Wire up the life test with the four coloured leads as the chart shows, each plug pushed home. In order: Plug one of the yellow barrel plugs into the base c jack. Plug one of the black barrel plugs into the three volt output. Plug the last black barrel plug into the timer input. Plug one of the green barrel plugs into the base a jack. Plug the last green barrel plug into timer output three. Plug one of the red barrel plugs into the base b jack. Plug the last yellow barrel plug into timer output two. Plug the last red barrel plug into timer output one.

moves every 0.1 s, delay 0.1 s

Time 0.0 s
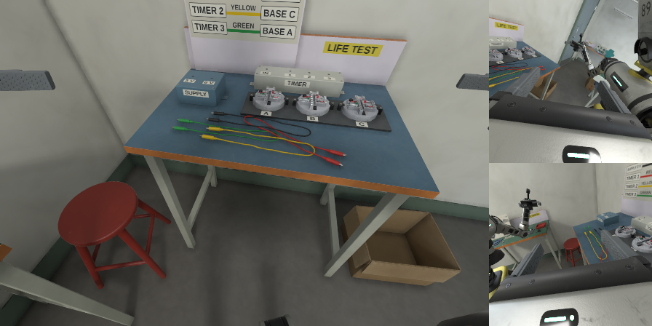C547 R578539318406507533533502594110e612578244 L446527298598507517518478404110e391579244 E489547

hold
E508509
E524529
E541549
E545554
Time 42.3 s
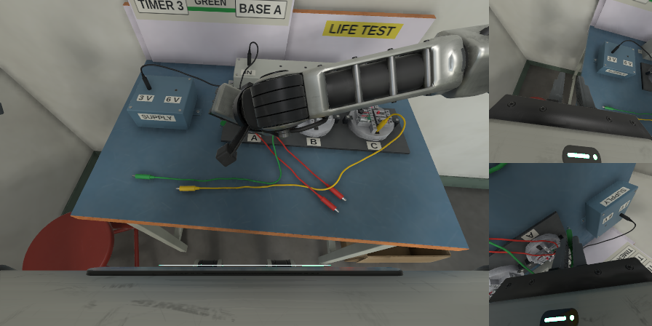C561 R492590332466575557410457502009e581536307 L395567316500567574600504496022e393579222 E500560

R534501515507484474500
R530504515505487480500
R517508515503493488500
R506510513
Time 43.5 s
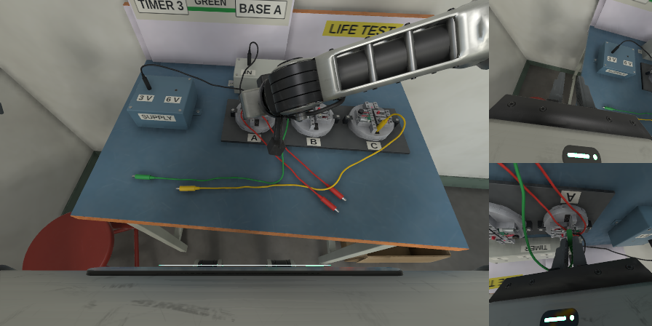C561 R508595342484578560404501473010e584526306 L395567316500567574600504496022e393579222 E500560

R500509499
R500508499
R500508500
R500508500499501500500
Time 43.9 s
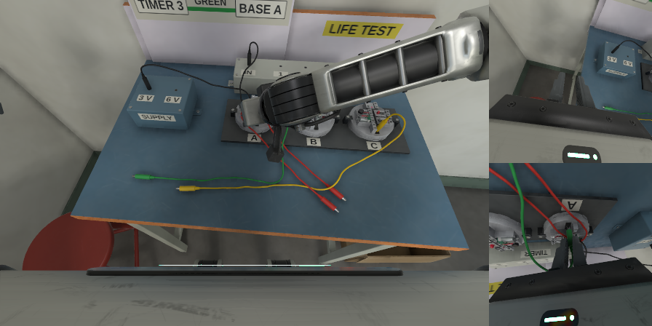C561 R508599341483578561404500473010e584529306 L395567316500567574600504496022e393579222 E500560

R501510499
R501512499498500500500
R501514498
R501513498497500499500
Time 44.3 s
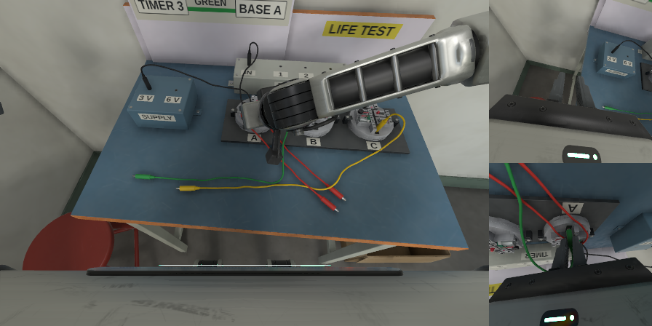C560 R508601342483577562404500474010e583531307 L395567316500567574600504496022e393579222 E500560

hold
hold
R500505499498500500500
R500502499499500500500
R499500500
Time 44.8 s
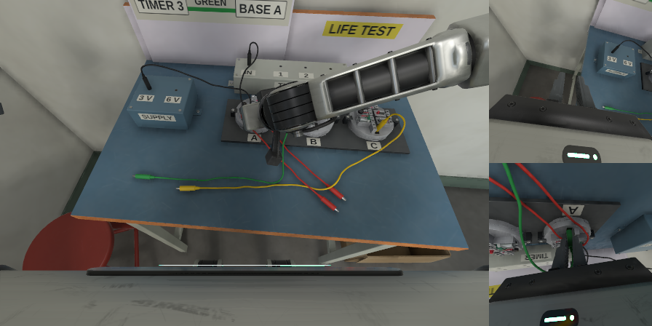C560 R508602342483577562404500474009e583531306 L395567316500567574600504496022e393579222 E500560

R499498500500499500500
hold
hold
R499498500500500500512
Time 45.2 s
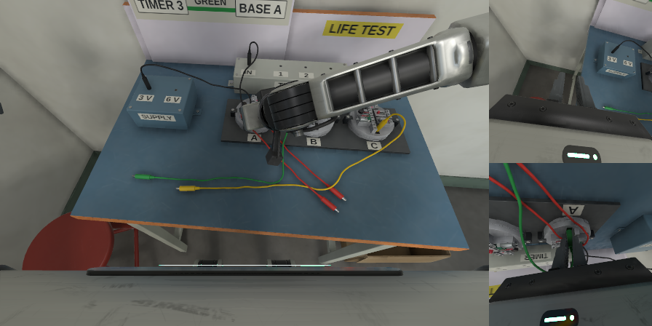C561 R508602342483577561404500473009e583531306 L395567316500567574600504496022e393579222 E500560

hold
hold
hold
R501499499
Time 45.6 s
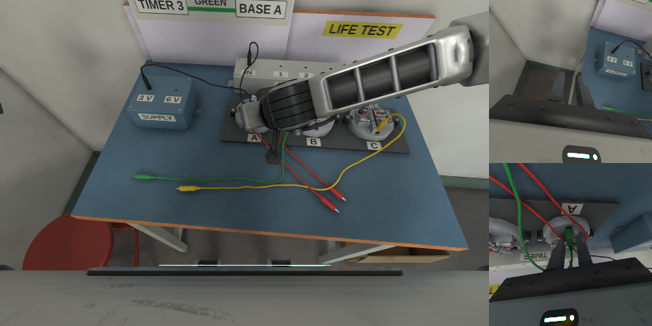C561 R507601342483577561404500473021e583531306 L395567316500567574600504496022e393579222 E500560

R502494495
R501488489500501502500
R493483480498506510500
R484482472496511518500
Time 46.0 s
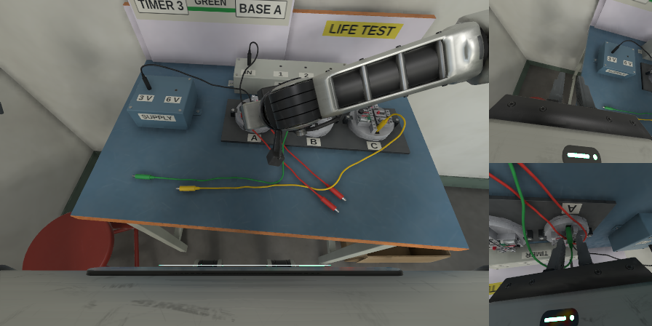C561 R508598339482577561404499474021e584529306 L395567316500567574600504496022e393579222 E500560

R476488471492516526500
R470495475488519532500
R469499479485519533500
R471499481482518532500
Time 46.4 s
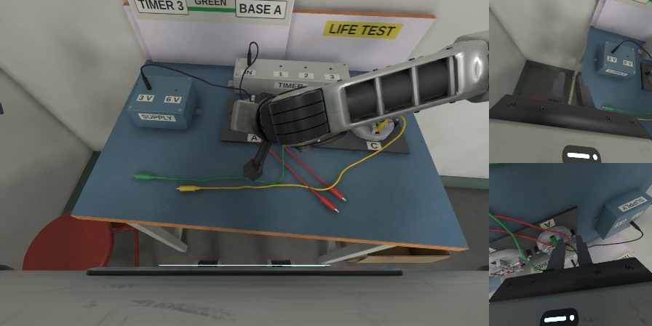C561 R498593327467575558408461498021e586538304 L395567316500567574600504496022e393579222 E500560

R473499483479518531500e501529491
R474500484477518529500
R474501485475517527500
R475501485473516525500
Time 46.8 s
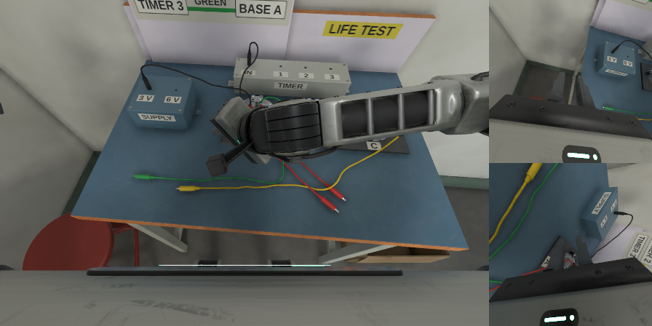C561 R485592319447571547440430539021e586552301 L395567316500567574600504496022e393579222 E500560

R475500485470515523500
R474501485468514521500
R473502484466514519500
R473503484465514516500e485521492
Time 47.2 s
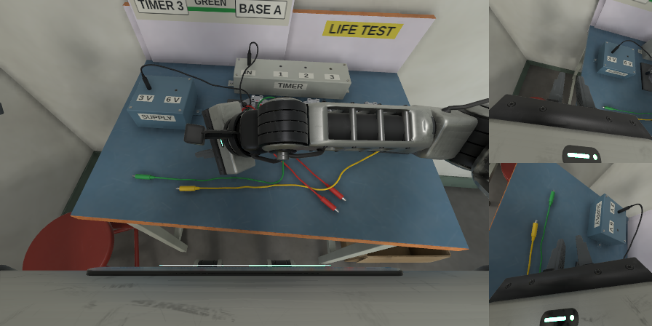C561 R474593313432567530479443580021e583564296 L395567316500567574600504496022e393579222 E500560

R472506484467512512500e481519494
R472509486470510509500e478519494
R478513491478507506500
R485516496488504503500
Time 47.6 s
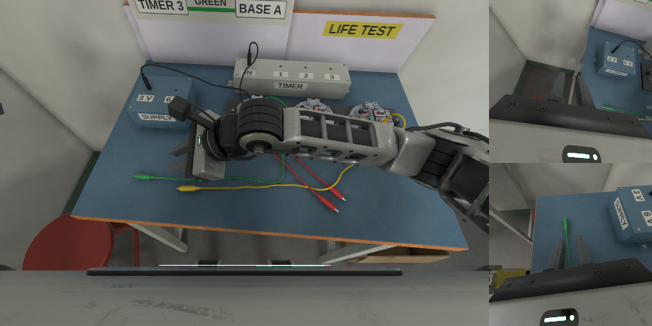C561 R461596306423563510504489599021e574573293 L395567316500567574600504496022e393579222 E500560

R492513498495501501500
R496507500
hold
R500501500
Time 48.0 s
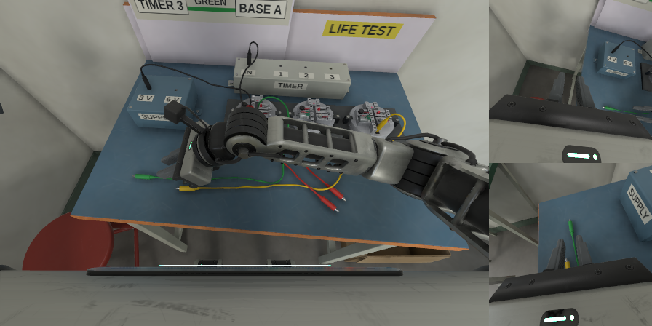C561 R457601305421561505507501600021e571577291 L395567316500567574600504496022e393579222 E500560

hold
hold
R493503501
R485507501
R475513502
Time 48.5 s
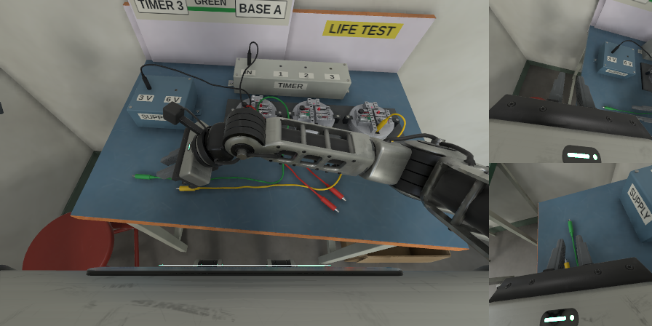C561 R455601305421561505507500600021e569577291 L395567316500567574600505496022e393579222 E500560

R469517503
R476520502501500499500
R487520501
R495514500
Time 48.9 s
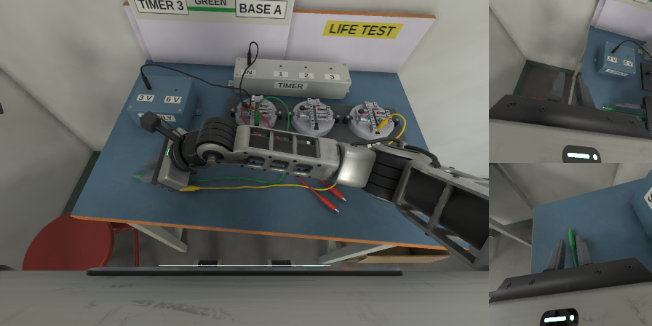C561 R444609306422562505507500600021e558579291 L395567316500567574600504496022e393579222 E500560

R499507500
hold
hold
R501501500500500500478
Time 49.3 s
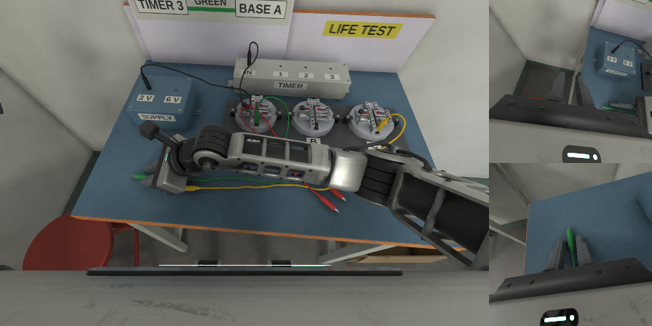C561 R443612306422562506507499600022e557580290 L395567316500567574600505496022e393579222 E500560

hold
hold
hold
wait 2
R500493501
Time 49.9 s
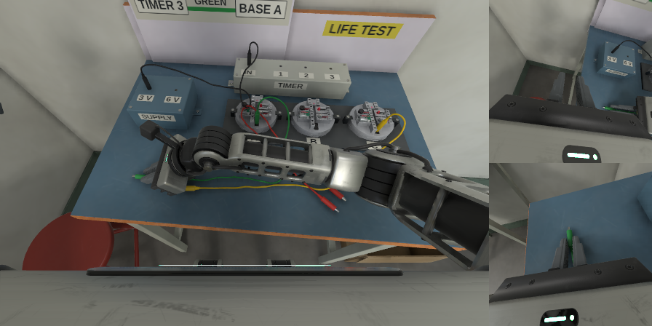C561 R443612306421562506507500600010e557580290 L395567316500567574600504496022e393579222 E500560

R500482501
R500464500505499499500
R503452502511498498500
R517451511516496496500
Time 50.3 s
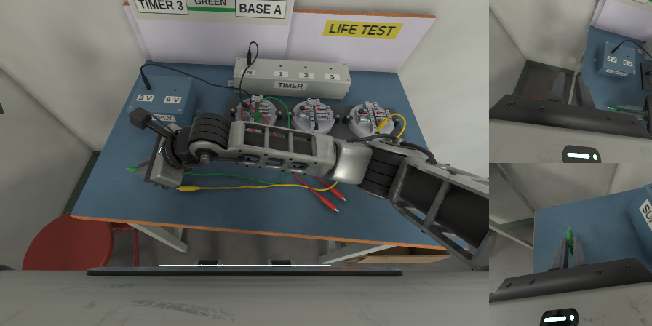C561 R443601306422562509506494600010e557578292 L395567316500567574600504496022e393579222 E500560

R534457520520495494500
R548467527523494492500e540466517
R555477531525493490500e547464512
R558484534526491487500
